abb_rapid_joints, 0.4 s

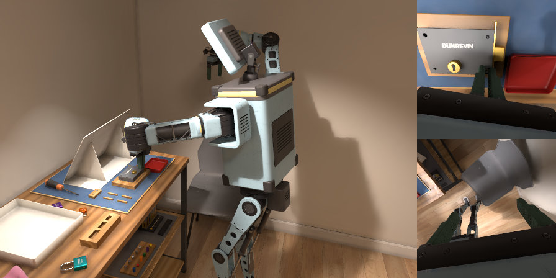R joints -15 137 32 92 131 -87 24, 436 -362 1259, 0 0 -100, 0 -100 0, 110. L joints 91 49 -98 100 -100 76 -122, 459 264 917, 2 1 -100, 7 -100 -1, 8. Torso joints 505. Base. Camera -604 1348 1728, 48 -78 -40, -84 -54 3
T_ROB_R: MoveAbsJ [-14.6,136.5,32.1,92.4,131.0,-86.7,24.5], vmax, fine, tool0;
T_ROB_R: g_MoveTo 110.0;
T_ROB_L: MoveAbsJ [91.0,48.6,-98.0,100.1,-100.2,75.9,-122.5], vmax, fine, tool0;
T_ROB_L: g_MoveTo 7.8;
Set_torso [505.2];
Set_base [0.0,0.0,0.0];

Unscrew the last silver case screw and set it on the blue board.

T_ROB_R: MoveAbsJ [-14.6,136.6,32.2,92.4,131.1,-86.7,24.5], vmax, fine, tool0;
T_ROB_L: MoveAbsJ [89.0,48.8,-95.3,99.9,-101.1,77.4,-67.9], vmax, fine, tool0;
T_ROB_L: g_MoveTo 0.0;
Set_base [0.0,0.2,0.0];
